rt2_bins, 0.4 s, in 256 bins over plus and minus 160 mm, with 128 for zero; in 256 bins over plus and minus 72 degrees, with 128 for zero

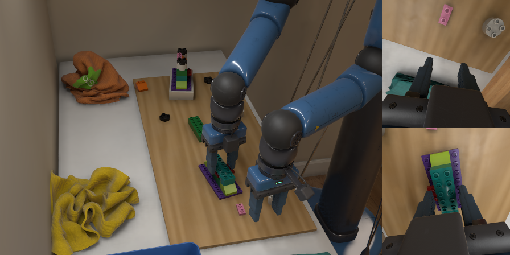R 410 182 61, 0 0 -100, 98 19 0, 44. L 362 363 81, 0 0 -100, -99 -16 0, 45. Base. Camera 693 989 825, -19 -77 -61, -98 22 4

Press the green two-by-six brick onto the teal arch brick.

0 130 124 138 128 128 124 137 128 128 128 128 128 128 133 128 128 128
